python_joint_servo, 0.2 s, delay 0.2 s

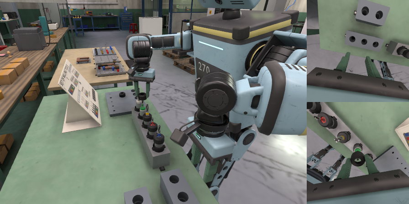R joints 96 27 -82 110 -93 97 -155, 397 -77 1041, 0 0 -100, 85 -53 0, 40. L joints 131 76 -119 116 -84 87 -142, 378 401 1058, 0 0 -100, -1 -100 0, 46. Torso joints 499. Base. Camera 592 655 1413, -28 -83 -48, -95 32 1
right.servo_j([1.672, 0.469, -1.426, 1.924, -1.628, 1.691, -2.706])
right.gripper.move(0.040)
left.servo_j([2.286, 1.328, -2.071, 2.033, -1.469, 1.514, -2.480])
left.gripper.move(0.046)
torso.move(0.499)
base.move(0.000, 0.000, 0.000)

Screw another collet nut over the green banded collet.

right.servo_j([1.604, 0.471, -1.503, 1.911, -1.720, 1.611, -2.847])
right.gripper.move(0.031)
left.servo_j([2.284, 1.327, -2.072, 2.033, -1.469, 1.513, -2.480])
